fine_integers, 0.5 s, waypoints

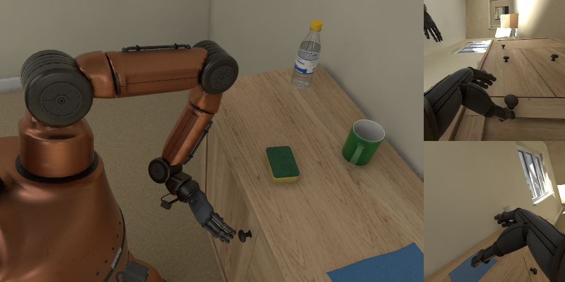R 518 0 1095, 51 84 -19, 84 -44 33, 81, tips 13 -10 103, 18 89 104, 3 90 105, -11 90 102. L 346 270 739, 74 22 -63, -57 70 -42, 70, tips 13 2 104, 18 -81 106, 3 -80 105, -10 -81 102. Camera 502 -141 1548, -30 61 -74, 88 47 3
51820,50,109482,-16575,-13486,-16676,8060,1251,-1033,10330,1776,8897,10428,329,8961,10529,-1056,8988,10219,34625,26960,73866,-9502,20479,-1534,7007,1276,215,10447,1765,-8064,10563,341,-8040,10513,-1047,-8102,10214

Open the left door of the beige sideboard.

51820,47,109477,-16573,-13487,-16677,8060,1251,-1032,10330,1776,8897,10428,329,8961,10529,-1056,8988,10219,38202,28168,71331,-9517,20484,-1548,5494,1292,-674,10455,1760,-7360,10563,345,-7164,10512,-1042,-7217,10211
